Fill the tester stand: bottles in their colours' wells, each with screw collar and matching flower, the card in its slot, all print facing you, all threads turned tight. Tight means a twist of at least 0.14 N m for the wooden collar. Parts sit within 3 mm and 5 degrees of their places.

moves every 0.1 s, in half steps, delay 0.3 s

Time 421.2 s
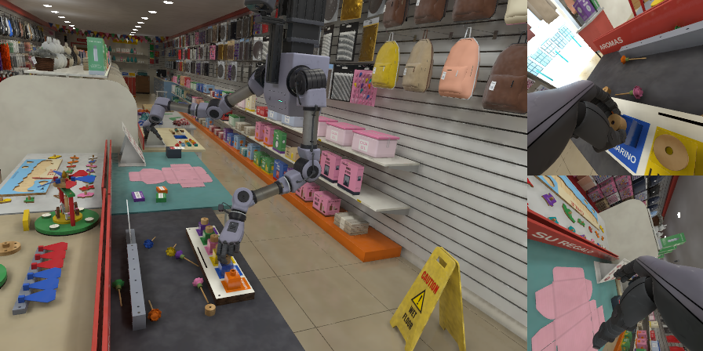C516 R344601766516582555414484548096t515488623i526605624m505606625r484606622l460602603e440552733 L478661532501600500538500592026t516472623i522433624m505431624r489460563l473462558e554590595

L500502498502598500500t503468488m500516494l500500498
L500502498502598500500r500499497l500499498
L500502498502600500500
L500502498502604500500t503468487r500499498l500499498
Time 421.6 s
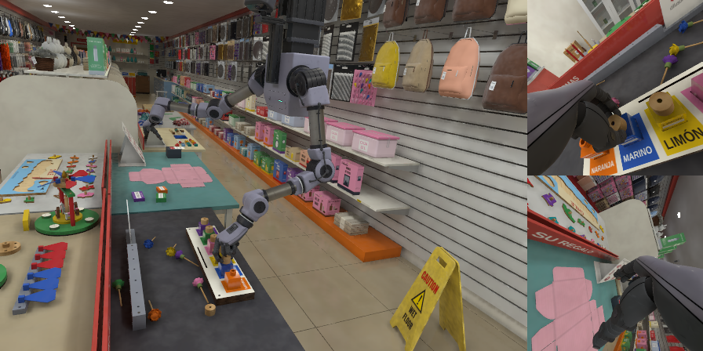C516 R344601767516582555414484548096t515488623i526605624m505606625r484606622l460602603e440552733 L478661532501600500591499541025t515473624i522434625m505432624r489460560l473462555e565587583

L500502498502590500500
L500502498502564500500
L500502498502544500500r500499499l500499499
L500502498502538500500
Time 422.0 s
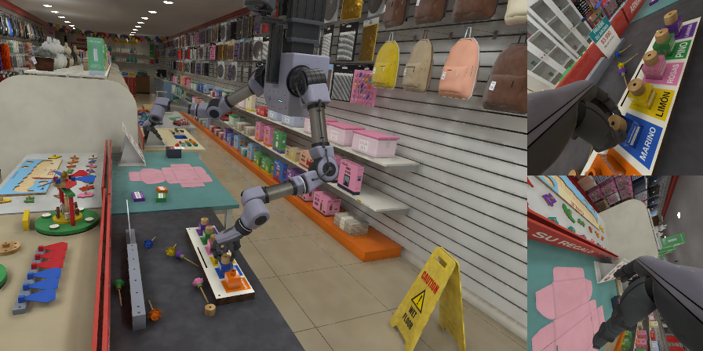C516 R344601766516582555414484548096t515488623i526605624m505606625r484606622l460602603e440552733 L479661532501600499595499469025t516473624i522434625m505432625r488459557l473461553e562582566

L498502500502536499500
L498502500500534498500
L498502500500536500500
L500502500500536500500
